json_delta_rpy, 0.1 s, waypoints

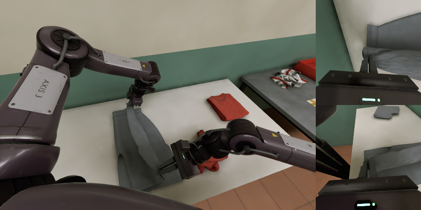R 240 32 167, -38 69 -62, 87 48 -1, 6. L 550 295 114, 3 49 -87, -84 -46 -29, 3. Base. Head 14 49. Camera 132 19 645, 64 16 -75, 25 -97 0

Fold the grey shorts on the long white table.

{"right": {"position": {"x": -11.1, "y": 19.6, "z": 37.5}, "rotation": {"roll": 4.8, "pitch": 2.7, "yaw": 0.1}, "grip": 0.06}, "left": {"position": {"x": -3.9, "y": 5.9, "z": 21.6}, "rotation": {"roll": -1.3, "pitch": -2.3, "yaw": -0.9}, "grip": 0.01}, "base": {"forward": -0.5, "left": 0.4, "turn_left": 0.0}, "head": {"pan": -0.5, "tilt": 0.1}}
